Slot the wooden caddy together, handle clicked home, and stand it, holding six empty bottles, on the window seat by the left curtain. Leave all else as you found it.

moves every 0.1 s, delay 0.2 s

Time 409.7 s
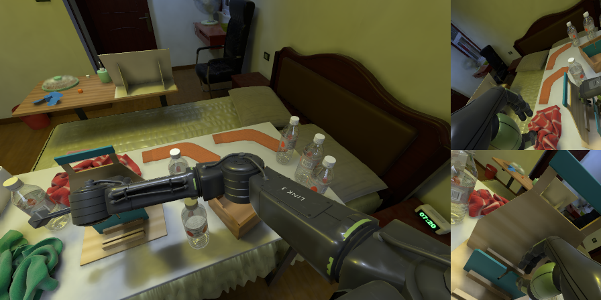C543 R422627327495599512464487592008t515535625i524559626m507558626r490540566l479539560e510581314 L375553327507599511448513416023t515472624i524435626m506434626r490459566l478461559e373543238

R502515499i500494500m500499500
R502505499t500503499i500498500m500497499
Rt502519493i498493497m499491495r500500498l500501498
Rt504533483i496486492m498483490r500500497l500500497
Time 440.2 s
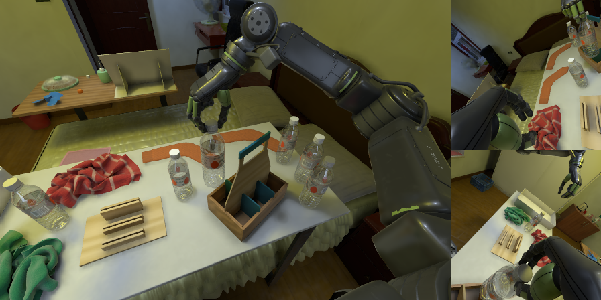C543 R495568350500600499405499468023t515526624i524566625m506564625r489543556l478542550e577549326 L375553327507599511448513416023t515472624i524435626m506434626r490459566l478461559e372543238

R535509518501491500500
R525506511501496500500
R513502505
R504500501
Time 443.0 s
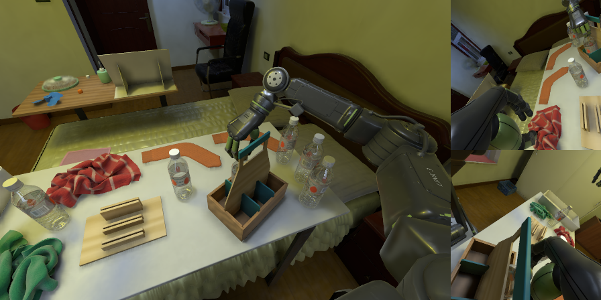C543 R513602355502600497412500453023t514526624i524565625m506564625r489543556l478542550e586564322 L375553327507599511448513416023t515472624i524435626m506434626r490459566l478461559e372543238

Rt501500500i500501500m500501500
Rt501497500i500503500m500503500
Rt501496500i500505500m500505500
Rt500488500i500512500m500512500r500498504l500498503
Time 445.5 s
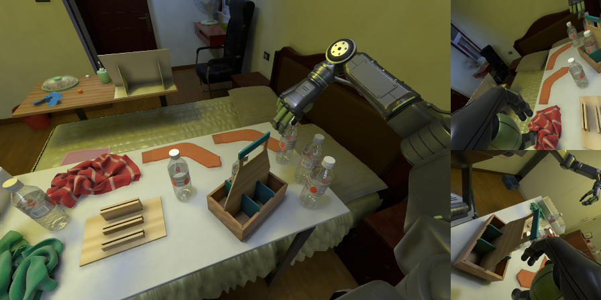C543 R553588370484596521418499443048t515515624i524579625m506578625r490540566l479539559e604559309 L375553326507599511448513416023t515472624i524435626m506434626r490459566l478461559e372543238

R540513464508496505500
R536512465507496505500
R529510470505497503500
R521507478503499502500
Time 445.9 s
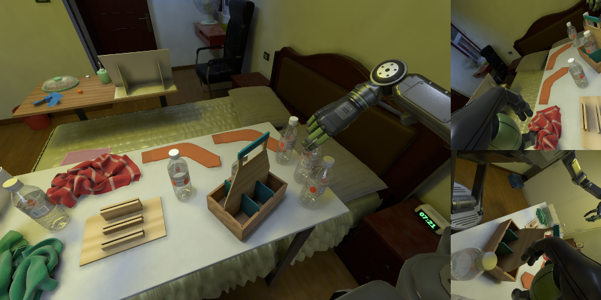C543 R570594356475591532421500438048t515515624i524579625m506578625r490540566l479539559e620555288 L375553327506599511448513416023t515472624i524435626m506434626r490459566l478461559e371543238

R511504488
hold
R500499499
hold
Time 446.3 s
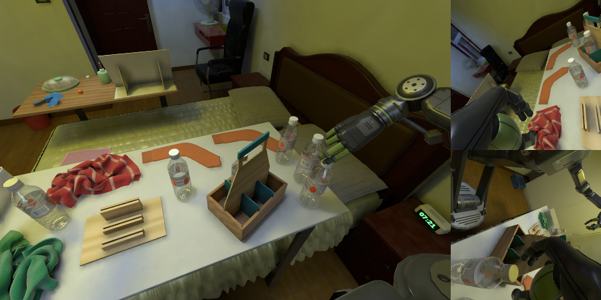C543 R576596350473590535422500438048t515515624i524579625m506578625r490540566l479539559e624551280 L374553327506599511448513416023t515472624i524435626m506434626r490459566l478461559e371543239

hold
hold
hold
R499499498
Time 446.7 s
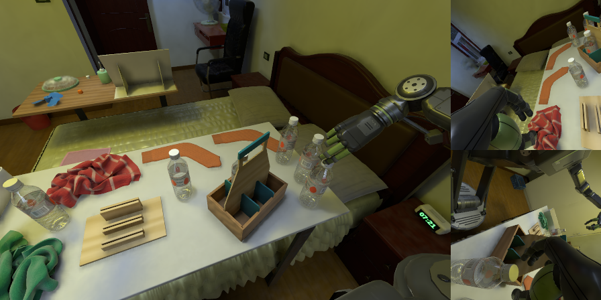C543 R576596350473590534422500438048t515515624i524579625m506578625r490540566l479539559e624551280 L375553327506599511448513416023t515472624i524435626m506434626r490459566l478461559e371543238

hold
hold
R498506498500499500500t500504500i500497500m500497500
R497513498t500505500i500495500m500496500
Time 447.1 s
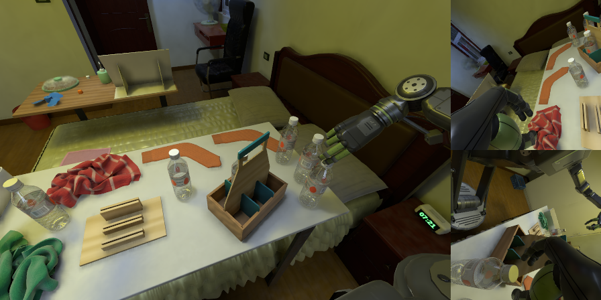C543 R576596350473590534422500438048t515515624i524579625m506578625r490540566l479539559e624551280 L375553327506599511448513416023t515472624i524435626m506434626r490459566l478461559e372543238

R497517498t500505500
R499517498t500504500i500495500m501496500
R500511498t500504500i500495500m501496500
R500502499500500500500t500504500m500496500
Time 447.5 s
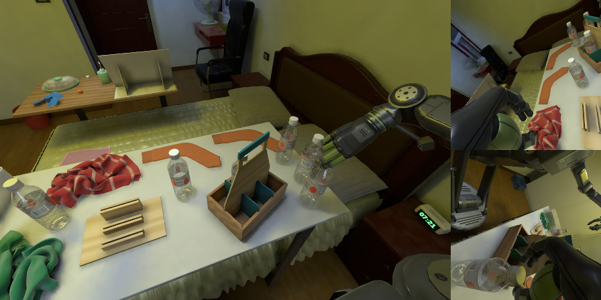C543 R575603349473590534422500437038t515520624i524574625m506574625r490540566l479539559e624552280 L375553327506599511448513416023t515472624i524435626m506434626r490459566l478461559e371543238

Rt500504500i500495500m500496500
Rt500504500i500495500m500496500
Rt500504500m500496500
Rt500505500i500495500m500496500
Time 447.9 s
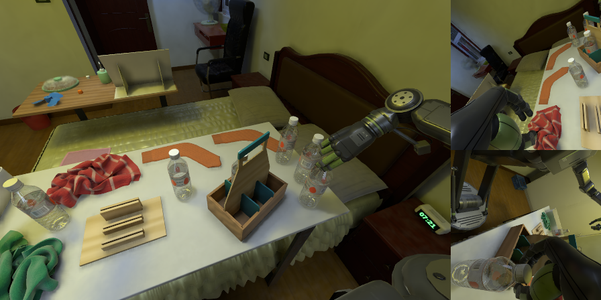C543 R575604349473590534422500437028t515525624i524567625m506568625r490540566l479539559e623552280 L375553327506599511448513416023t515472624i524435626m506434626r490459566l478461559e371543238

Rt500499500i499500500m500496501
Rt500499500m500496501
Ri500501500m500495501
Rm500494500
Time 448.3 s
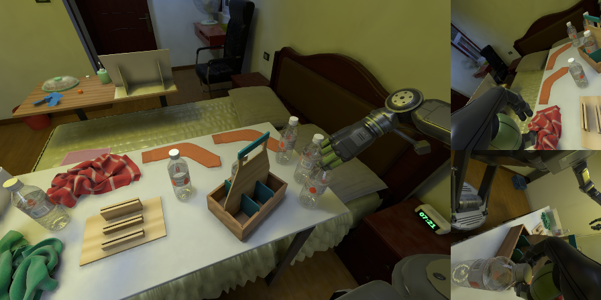C543 R575604349473590534422500437025t515525625i523567625m506563626r490540566l479539559e623552280 L375553327506599511448513416023t515472624i524435626m506434626r490459566l478461559e371543238

Rm500494499
Rt501506499i500498500m500498499
Rt501510498i499496499m500498498r500500497l500500498
hold
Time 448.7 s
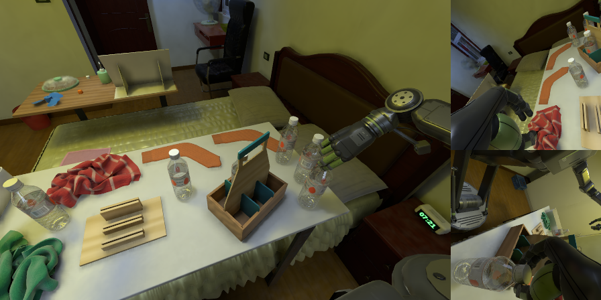C543 R575604349473590534422500437024t515524625i524567626m507559626r490540566l479539559e623552281 L375553327506599511448513416023t515472624i524435626m506434626r490459566l478461559e371543238

Rt500509498i499496499m499496498r500500497l501500497
Rt500509498m499495498r500500497
R500497499l501501498
R500488499i500495499r500500497l500500498
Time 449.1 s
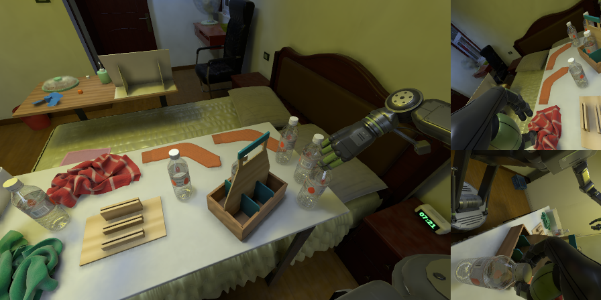C543 R575604349473590534422500437020t515527624i523566625m506560625r490540563l479540556e623552280 L375553327506599511448513416023t515472624i524435626m506434626r490459566l478461559e371543238

R500477499r500500497l500500498
R498467500500498500500
R494460501500496500500m500497499r500501498l500501498
R486457503500495500500
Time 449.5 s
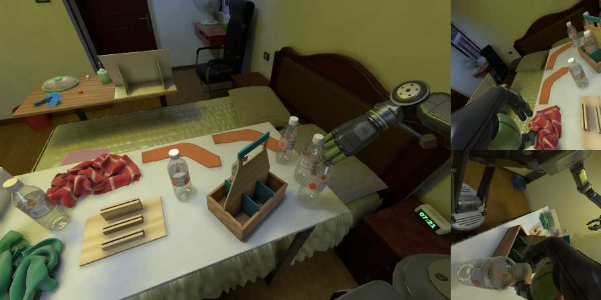C543 R575595350472590533423500436019t515527624i524565625m506559625r490540559l479540554e623552281 L375553327506599511448513416023t515472624i524435626m506434626r490459566l478461559e371543238

R479458504500495500500
R470464500500496500500t500508498r500501498l500501499
R463469495500496500500e488502522 Le501500501
R459476489500495500500
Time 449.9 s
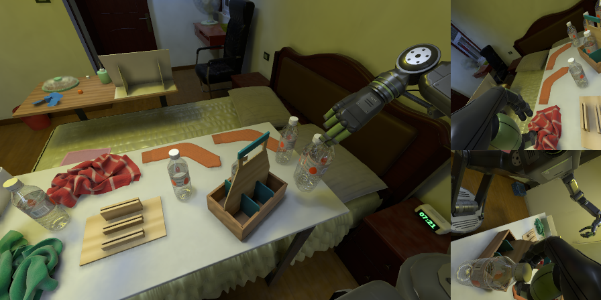C543 R566578351470590531428500431019t515528624i524565625m506559625r490541558l478541552e619555289 L374553327506599511448513416023t515472624i524435626m506434626r490459566l478461559e371543238

R457482485500495500500r500502499
R456489483500495500500
R456494481500495500500
R458500482499496501500
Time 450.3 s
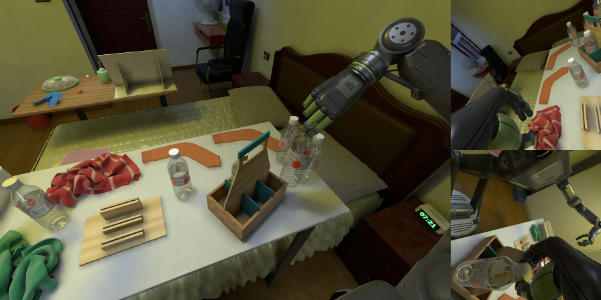C543 R547570346468590529433500426019t514528624i524565625m506559625r490543556l478542552e615555297 L375552327506599511448513416023t515472624i524435626m506434626r490459566l478461559e372543238

R461505484500497501500t501509498l500500499
R470507487t501510498i499494499m500496499
R480507492t501509498m500497499
R491504496t501508499i499495499
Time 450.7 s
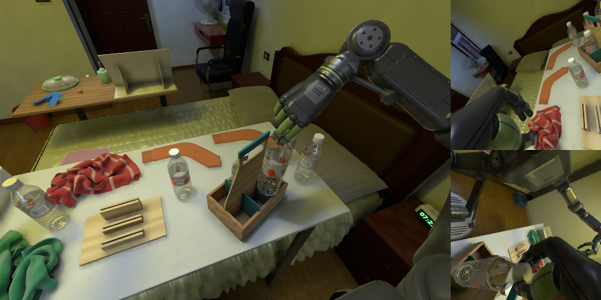C543 R531571339467590527436500423019t514528624i524565626m506559625r490543556l478542551e611556303 L375552327506599511448513416023t515472624i524435626m506434626r490459566l478461559e372543238

R498501498i499495498
Rt501508498
hold
hold
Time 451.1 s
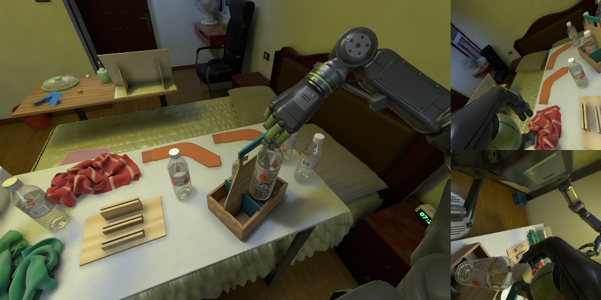C543 R528573338467590528436500423019t514528625i524565625m506559625r490543556l478542551e610557304 L375552327506599511448513416023t515472624i524435626m506434626r490459566l478461559e372543238

hold
hold
R501500500
hold
R500499499
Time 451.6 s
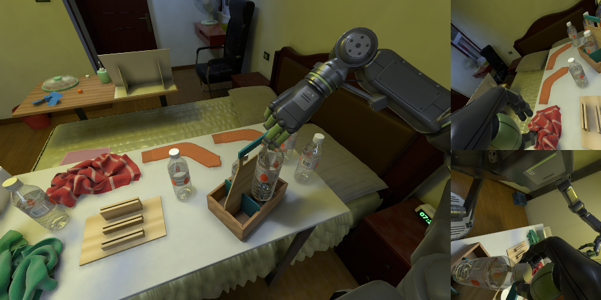C543 R528573339466590528436500423019t514528624i524565625m506559625r490543556l478542551e610557304 L375552327506599511448513416023t515472624i524435626m506434626r490459566l478461559e372543238

hold
hold
hold
R497503504500500499500
R494507508500500498500
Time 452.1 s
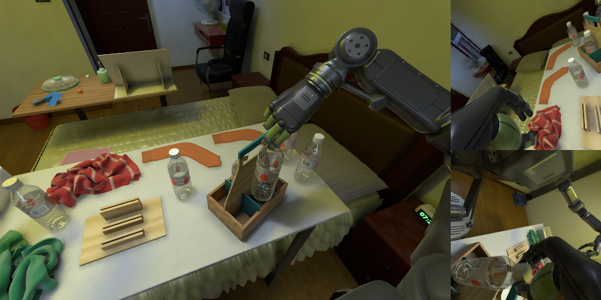C543 R528573339467590528436500423019t514528624i524565625m506559625r490543556l478542551e610557304 L375552327506599511448513416023t515472624i524435626m506434626r490459566l478461559e372543238

R493512508
R495515505
R498518502e503502497
R500520499
